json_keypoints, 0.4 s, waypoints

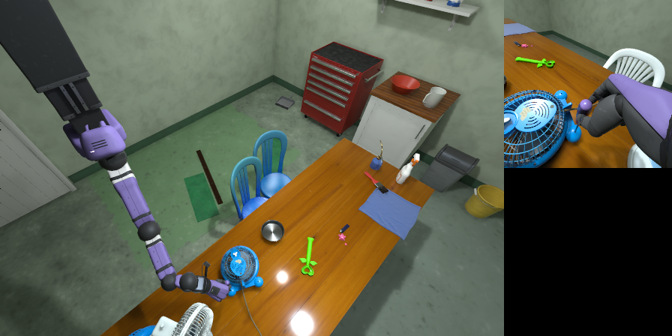R 639 90 968, -15 43 -89, 96 28 -3, 1, tips 18 31 121, 16 63 122, 7 32 70, -8 28 65, -17 31 56. Base. Camera 967 -40 2238, -48 44 -76, 68 73 0
{"arm": {"points": [657.2, 39.0, 1075.3, 628.5, 87.3, 968.7, 649.1, 93.2, 968.0], "thumb": [18.3, 31.1, 121.2], "index": [15.7, 62.6, 122.3], "middle": [6.6, 32.5, 69.9], "ring": [-8.1, 28.5, 64.6], "little": [-16.8, 31.1, 56.2]}, "base": [0.0, 0.0, 0.000]}

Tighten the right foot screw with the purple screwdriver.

{"arm": {"points": [634.4, 30.2, 1063.0, 623.6, 88.1, 957.9, 643.3, 85.1, 956.1], "thumb": [20.2, 69.4, 99.5], "index": [23.7, 23.7, 103.3], "middle": [6.6, 31.7, 70.3], "ring": [-8.2, 28.6, 63.4], "little": [-16.4, 31.1, 57.0]}, "base": [0.1, -0.6, 0.000]}
